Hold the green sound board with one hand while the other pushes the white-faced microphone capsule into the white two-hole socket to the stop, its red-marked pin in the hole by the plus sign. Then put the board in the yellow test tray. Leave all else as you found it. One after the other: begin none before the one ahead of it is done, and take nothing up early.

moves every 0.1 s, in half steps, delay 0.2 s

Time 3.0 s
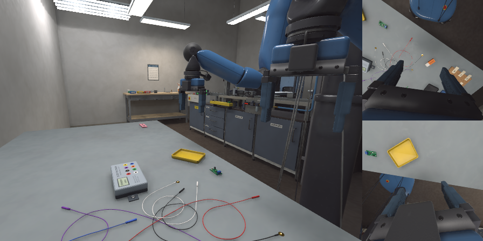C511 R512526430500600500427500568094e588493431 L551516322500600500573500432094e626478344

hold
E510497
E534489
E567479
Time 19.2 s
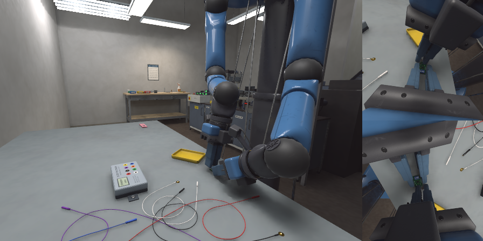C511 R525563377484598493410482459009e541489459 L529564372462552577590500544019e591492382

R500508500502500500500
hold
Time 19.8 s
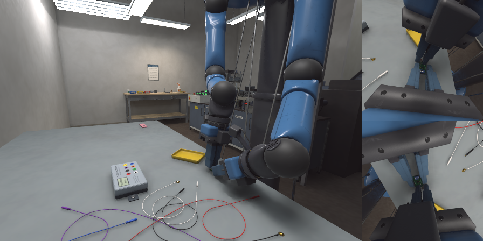C511 R525563377487599494410486459009e540489458 L529564372462552577590500544019e591492382

hold
hold
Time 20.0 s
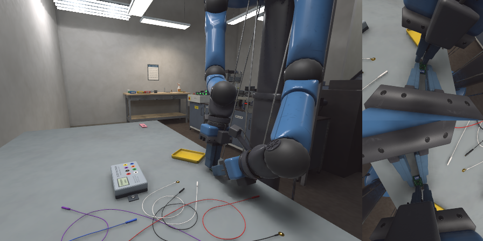C511 R525563377487599494410486459009e540489458 L529564372462552577590500544019e591492382

hold
R500500500
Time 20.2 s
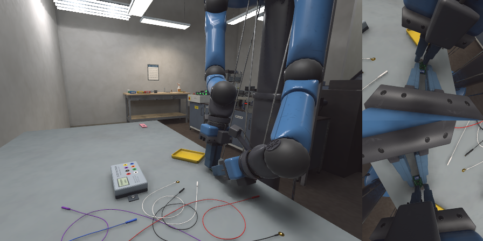C511 R525563377487599494410486459018e540489458 L529564372462552577590500544019e591492382

R500498500
R500492500
R500484502
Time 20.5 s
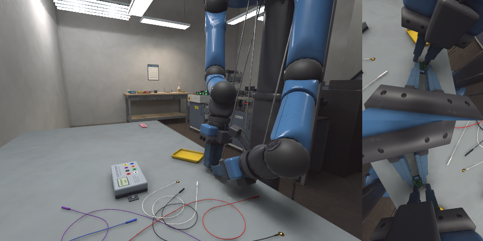C511 R525563377487599494410486459019e540489458 L529564372462552577590500544019e591492382

R497474508502500496500
R494464515503500492500
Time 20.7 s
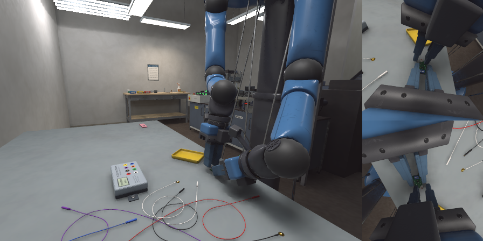C511 R525562377487599494410486459019e540489458 L529564372462552577590500544019e591492382

R489460529503500490500
R483460542505500489500
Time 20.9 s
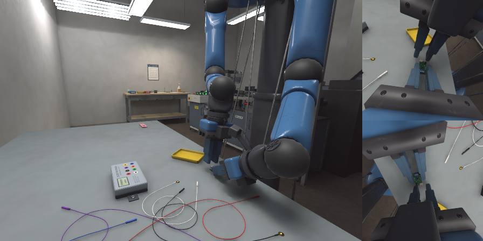C511 R524558378489599495410488459019e540489459 L529564372462552577590500544019e591492382

R480464550505498489500
R480472554505498490500
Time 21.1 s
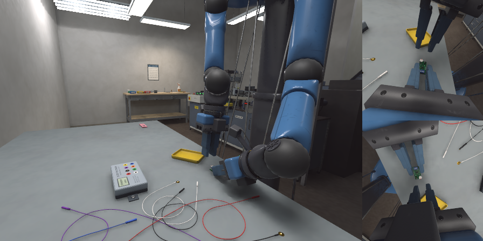C511 R522553383494600497409493459019e539490464 L529564372462552577590500544019e591492382

R483482544505500494500
R487492529502500496500
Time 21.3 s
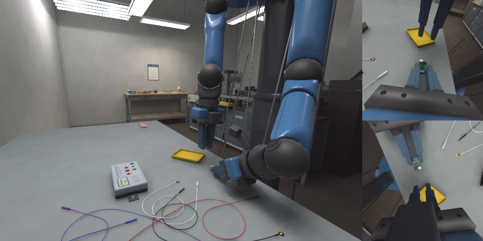C511 R521550388497600498409497458019e539491466 L529564372463552577590500544019e591492382

R495498513
hold
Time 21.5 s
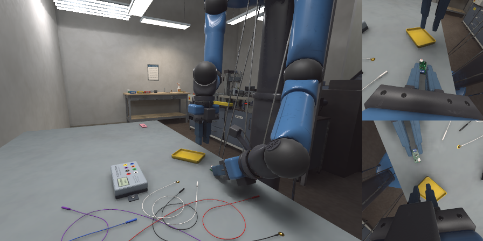C511 R519548392499600499409499458019e539491469 L529564372462552577590500544019e591492382

hold
hold
